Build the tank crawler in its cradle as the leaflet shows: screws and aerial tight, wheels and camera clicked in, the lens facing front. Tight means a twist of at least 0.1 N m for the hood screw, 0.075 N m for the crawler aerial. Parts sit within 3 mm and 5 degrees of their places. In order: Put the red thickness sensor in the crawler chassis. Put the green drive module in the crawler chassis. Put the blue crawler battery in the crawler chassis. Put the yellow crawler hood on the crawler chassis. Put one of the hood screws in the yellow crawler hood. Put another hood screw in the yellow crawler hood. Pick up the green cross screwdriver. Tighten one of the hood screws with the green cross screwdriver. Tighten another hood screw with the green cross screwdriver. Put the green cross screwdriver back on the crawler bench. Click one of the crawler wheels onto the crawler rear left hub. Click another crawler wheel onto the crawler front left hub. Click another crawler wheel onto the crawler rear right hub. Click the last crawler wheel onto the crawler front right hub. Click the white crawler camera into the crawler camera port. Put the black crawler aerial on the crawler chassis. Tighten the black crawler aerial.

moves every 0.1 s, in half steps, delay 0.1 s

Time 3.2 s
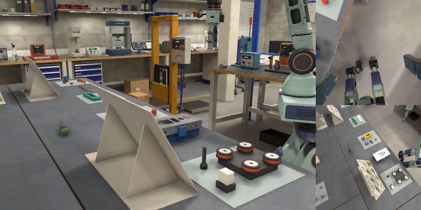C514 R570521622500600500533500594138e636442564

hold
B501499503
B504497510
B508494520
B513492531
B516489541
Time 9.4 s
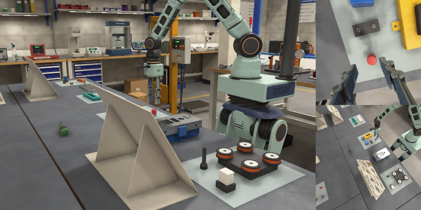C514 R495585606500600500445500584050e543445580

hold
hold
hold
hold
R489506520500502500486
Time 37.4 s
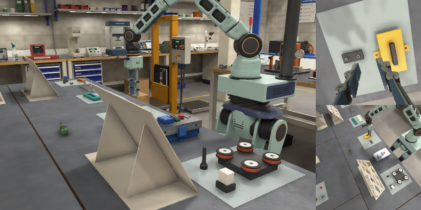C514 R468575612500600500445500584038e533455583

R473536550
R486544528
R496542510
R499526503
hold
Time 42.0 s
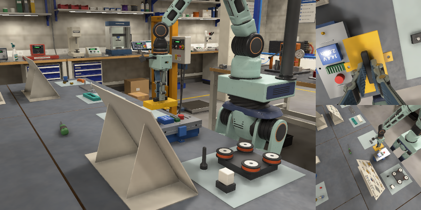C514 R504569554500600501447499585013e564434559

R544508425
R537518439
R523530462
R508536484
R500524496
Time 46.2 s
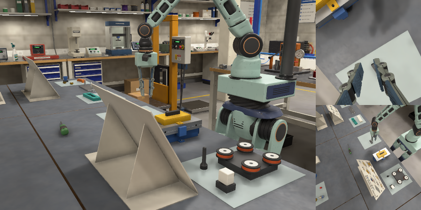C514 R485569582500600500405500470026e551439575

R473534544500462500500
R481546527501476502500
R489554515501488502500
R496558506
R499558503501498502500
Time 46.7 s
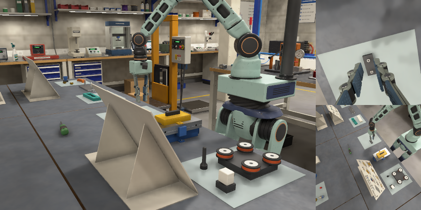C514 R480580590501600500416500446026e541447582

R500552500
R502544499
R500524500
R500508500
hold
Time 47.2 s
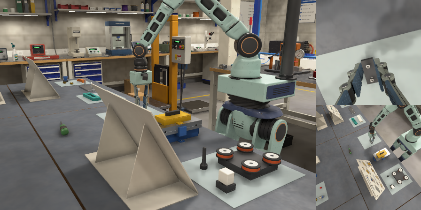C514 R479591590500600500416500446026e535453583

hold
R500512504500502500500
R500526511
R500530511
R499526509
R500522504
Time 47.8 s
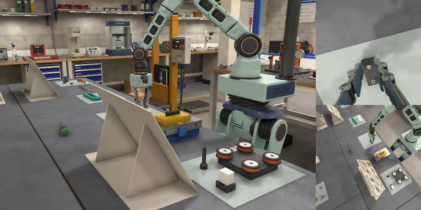C514 R480596592500600500415500447026e532456585

R499518503
hold
R500502500
R500500500500502500474
hold
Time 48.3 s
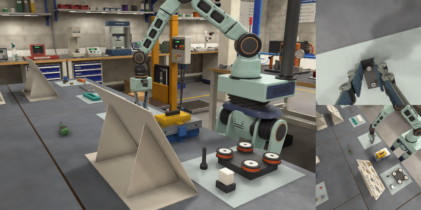C514 R479599593500600500416500446026e531458585

hold
hold
hold
hold
hold
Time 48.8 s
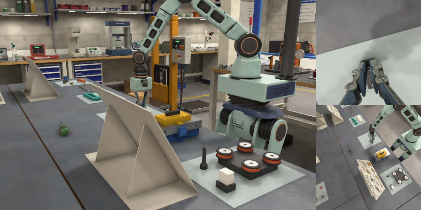C514 R479599593500600500415500447010e530459585

hold
R500484500
R500464500
R500448500
R500436500
R500418500e541456489
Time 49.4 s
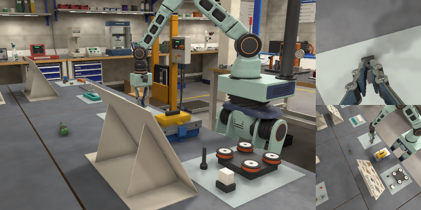C514 R480593593500600500415500447009e534454585

R504408494e548454486
R517418473e552454480
R532436447e553456471
R545464427e544466466
R551490416e537474463
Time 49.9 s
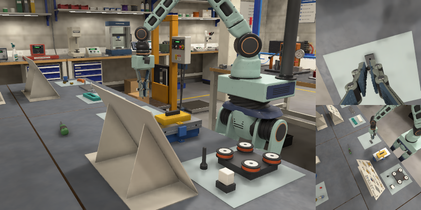C514 R483571587499600500415499447009e548441580

R553500410
R555500410
R556500411
R555500410
R555500410
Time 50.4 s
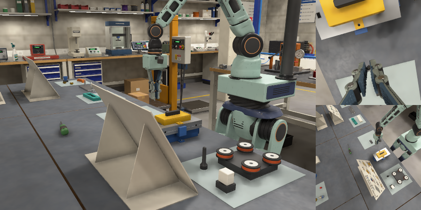C514 R498570563499600500415500447009e558435570

R554500412
R554500412
R554502412
R553504415
R549508421
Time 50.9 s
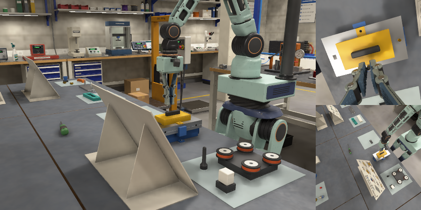C514 R514570538500600500415500447009e565433562

R538524441
R523542462
R511548480
R504542494
R500524500
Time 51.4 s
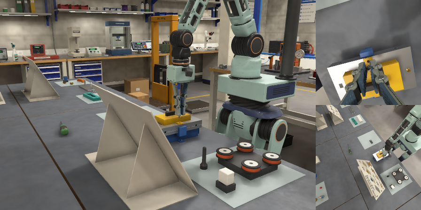C514 R522578524500600500415500447009e563436553

hold
R500500500
hold
hold
R500504500
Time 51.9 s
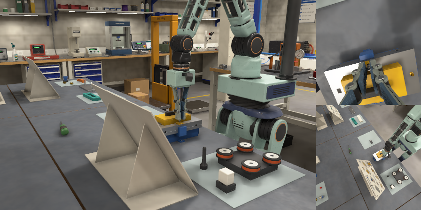C514 R522581524500600500415500447009e561437552

R502508499
R502510499
R501512502
R501512502
R500512500
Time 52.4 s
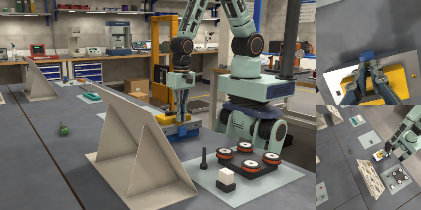C514 R523583524500600500415500447009e560438551

hold
R500502500
hold
hold
R500502500500500500512
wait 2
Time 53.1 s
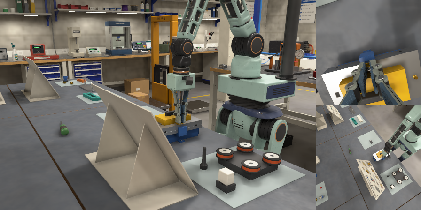C514 R523584524500600500415500447010e559439551

hold
R500488500
R500464500
R496442506500500500504
R490426517
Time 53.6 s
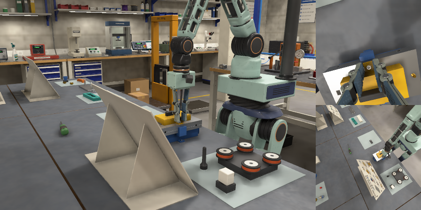C514 R523581524500600500415500447022e561437552

R476438541
R459468567
R446494583
R442502589
R444502589e477508523
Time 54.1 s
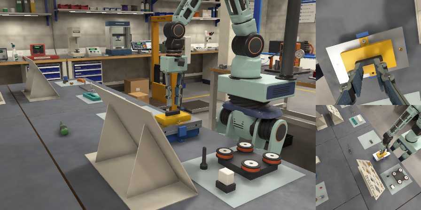C514 R514569538500600500415500447026e566432563

R446500588e476508521
R446502588
R446502588
R444502589
R444502589
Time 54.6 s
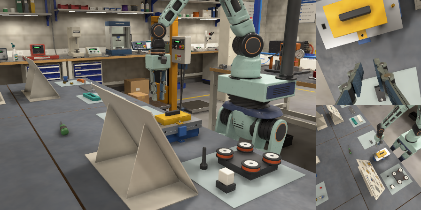C514 R499569562500600500415500447026e558435570

R446502588
R446500588
R446502588
R446502588
R451510579
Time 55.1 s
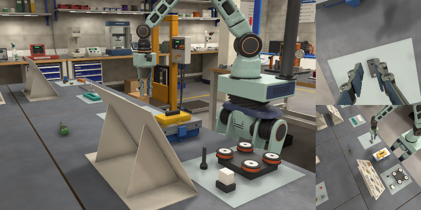C514 R483570586500600500415500447026e548441580

R459524567
R470538547
R481550527
R492556512
R497558503
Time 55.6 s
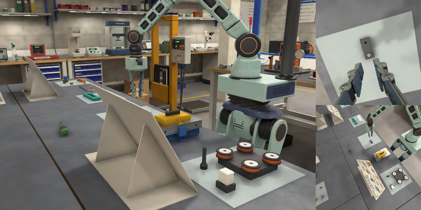C514 R473578602501600500415500447026e538451588

R500556500
R500548500
R500534500
hold
hold
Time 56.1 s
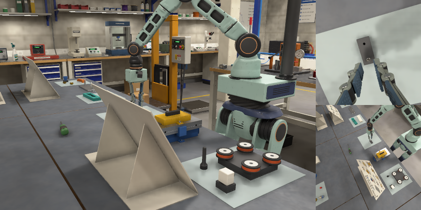C514 R473591603500600500415500447026e532458590

hold
hold
R499520498500498500500e490512496
R499540498e482522499
R500542500e482524503
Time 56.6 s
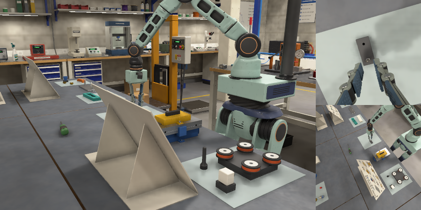C514 R473593603500600500415500447026e531459590

R498528501e488516503
R502514499e494508502
Re500502500
hold
R500500500498500501474
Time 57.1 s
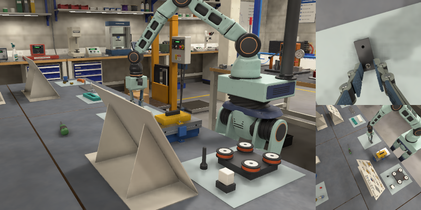C514 R473600603500600500415500447026e528463590

hold
R501500502500500500500
hold
hold
hold
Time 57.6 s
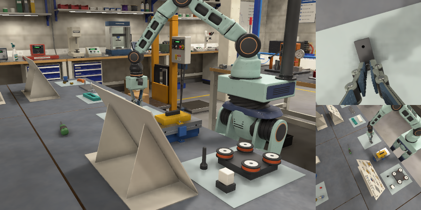C514 R473600603500600500416500446010e528463591

hold
hold
R498484501
R498466501
R500450500
R502438499
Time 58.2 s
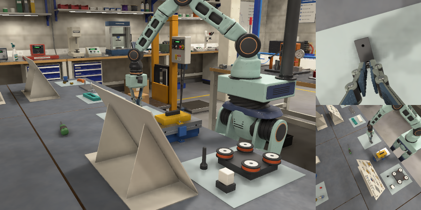C514 R473596603500600500416500446009e530460590

R500420500
R503410497
R514416477
R528432453e546452465
R540460431
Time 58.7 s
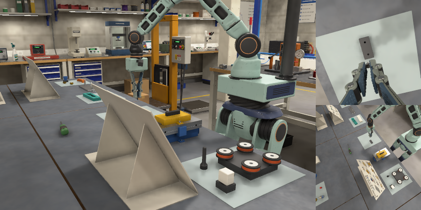C514 R474575601499600500416499446009e541448588

R550488418
R553500415
R553500415
R554500412
R555500414
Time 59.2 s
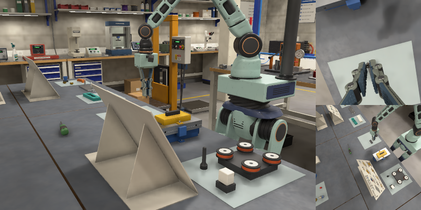C514 R488570579499600500416499446009e552439577

R555500414
R554502412
R552504417
R546510424
R535526444
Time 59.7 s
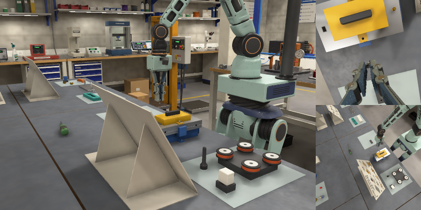C514 R503570556499600500415499447009e560434568

R522542465
R510546483
R504540494
R500524500
hold
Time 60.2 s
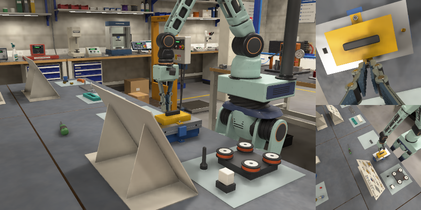C514 R508580547500600500416500446009e555438563

hold
hold
R502504499
R502510499
R500510500
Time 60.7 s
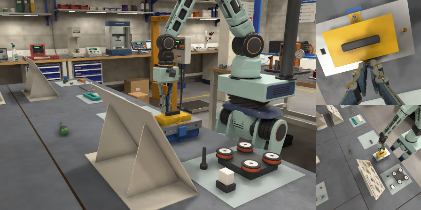C514 R508581547500600499416500446009e555438563

R500510500
R500512500
R500512500
hold
R500502500
